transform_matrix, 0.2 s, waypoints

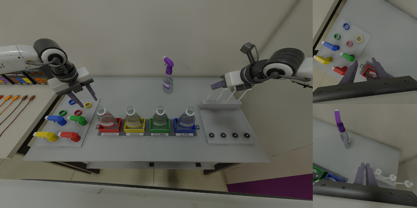R 567 -255 944, 55 18 -82, 31 -95 0, 9. L 475 354 898, 11 10 -99, 68 -73 0, 55. Base. Head 3 52. Camera 145 5 1323, 62 4 -79, 6 -100 0
right matrix: 0.775 0.314 0.548 0.567 0.254 -0.949 0.184 -0.255 0.578 -0.004 -0.816 0.944; gripper: 0.009
left matrix: 0.725 0.680 0.114 0.475 0.671 -0.734 0.105 0.354 0.155 0.001 -0.988 0.898; gripper: 0.055
base: 0.000 0.000 0.000
head: 0.059 0.907

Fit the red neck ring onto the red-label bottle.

right matrix: 0.776 0.314 0.547 0.567 0.254 -0.949 0.185 -0.255 0.578 -0.005 -0.816 0.943; gripper: 0.007
left matrix: 0.661 0.748 0.069 0.479 0.744 -0.664 0.076 0.398 0.102 0.001 -0.995 0.873
head: 0.057 0.907
